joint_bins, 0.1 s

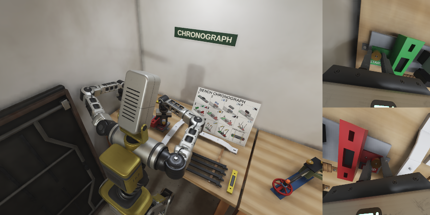R joints 90 -1 -86 76 -91 94 44, 429 80 46, 0 0 -100, 55 -83 0, 27. L joints -44 113 32 85 108 -77 7, 430 479 47, 0 0 -100, 1 -100 0, 26. Torso joints 302. Base. Camera -330 -404 886, 66 44 -61, 55 -84 -1

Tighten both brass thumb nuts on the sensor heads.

128 128 128 128 128 128 174 44 127 127 130 128 127 127 83 43 128 128 128 128
